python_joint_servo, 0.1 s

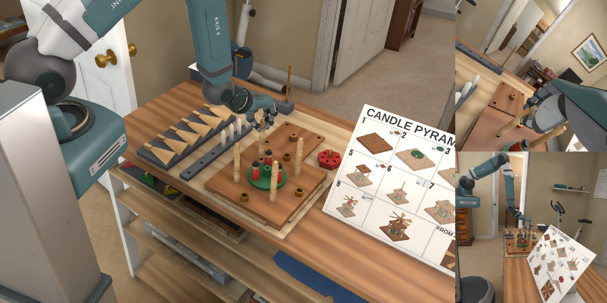R joints 32 50 123 -43 2, 506 -263 157, 19 -10 -98, 81 -54 22, 7, tips 16 35 124, 24 59 125, 6 55 125. Torso joints 810. Base. Camera -418 -545 843, 72 30 -63, 38 -92 -1
arm.servo_j([0.564, 0.873, 2.153, -0.748, 0.030])
arm.gripper.move(0.007)
arm.move_thumb(0.016, 0.035, 0.124)
arm.move_index(0.024, 0.059, 0.125)
arm.move_middle(0.006, 0.055, 0.125)
torso.move(0.810)
base.move(0.000, 0.000, 0.000)

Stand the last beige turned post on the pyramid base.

arm.servo_j([0.565, 0.877, 2.154, -0.753, 0.029])
arm.gripper.move(0.000)
arm.move_thumb(0.018, 0.049, 0.119)
arm.move_index(0.023, 0.051, 0.122)
arm.move_middle(0.006, 0.050, 0.123)
